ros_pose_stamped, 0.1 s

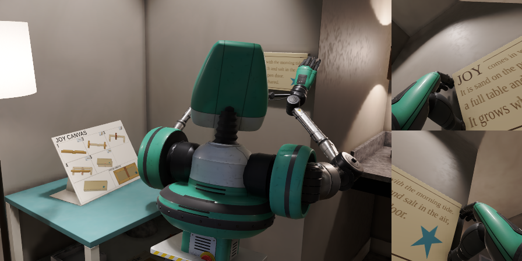R 724 -77 535, 100 -8 1, -2 -5 100, 85, tips 9 -3 124, 16 98 125, 4 97 126, -13 98 122, -28 99 105. L 793 282 533, 95 -31 1, -2 -8 -100, 87, tips 7 4 124, 16 -97 125, 4 -97 125, -13 -99 122, -28 -97 106. Base. Camera -930 -427 676, 86 45 -23, 47 -88 1
right_pose: {position: {x: 0.7240, y: -0.0766, z: 0.5350}, orientation: {x: 0.529, y: 0.462, z: 0.496, w: 0.510}}
right_gripper: {position: 0.0855}
right_thumb: {thumb_x: 0.0086, thumb_y: -0.0030, thumb_z: 0.1240}
right_index: {index_x: 0.0164, index_y: 0.0975, index_z: 0.1248}
right_middle: {middle_x: 0.0037, middle_y: 0.0974, middle_z: 0.1255}
right_ring: {ring_x: -0.0125, ring_y: 0.0984, ring_z: 0.1216}
right_little: {little_x: -0.0281, little_y: 0.0990, little_z: 0.1052}
left_pose: {position: {x: 0.7933, y: 0.2818, z: 0.5333}, orientation: {x: -0.437, y: 0.551, z: -0.592, w: 0.394}}
left_gripper: {position: 0.0867}
left_thumb: {thumb_x: 0.0074, thumb_y: 0.0044, thumb_z: 0.1238}
left_index: {index_x: 0.0164, index_y: -0.0969, index_z: 0.1250}
left_middle: {middle_x: 0.0037, middle_y: -0.0975, middle_z: 0.1255}
left_ring: {ring_x: -0.0130, ring_y: -0.0989, ring_z: 0.1221}
left_little: {little_x: -0.0278, little_y: -0.0972, little_z: 0.1060}
base: {forward: 0.0000, left: 0.0000, turn_left: 0.000}

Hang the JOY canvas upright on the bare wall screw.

right_pose: {position: {x: 0.7227, y: -0.0706, z: 0.5295}, orientation: {x: 0.524, y: 0.467, z: 0.496, w: 0.511}}
right_gripper: {position: 0.0825}
right_thumb: {thumb_x: 0.0145, thumb_y: -0.0011, thumb_z: 0.1250}
right_index: {index_x: 0.0214, index_y: 0.0966, index_z: 0.1258}
right_middle: {middle_x: 0.0045, middle_y: 0.0971, middle_z: 0.1255}
right_ring: {ring_x: -0.0125, ring_y: 0.0986, ring_z: 0.1216}
right_little: {little_x: -0.0280, little_y: 0.0990, little_z: 0.1051}
left_pose: {position: {x: 0.7902, y: 0.2732, z: 0.5319}, orientation: {x: -0.429, y: 0.553, z: -0.594, w: 0.396}}
left_gripper: {position: 0.0862}
left_thumb: {thumb_x: 0.0146, thumb_y: 0.0037, thumb_z: 0.1247}
left_index: {index_x: 0.0209, index_y: -0.0977, index_z: 0.1252}
left_middle: {middle_x: 0.0040, middle_y: -0.0978, middle_z: 0.1255}
left_ring: {ring_x: -0.0129, ring_y: -0.0991, ring_z: 0.1220}
left_little: {little_x: -0.0281, little_y: -0.0984, little_z: 0.1050}
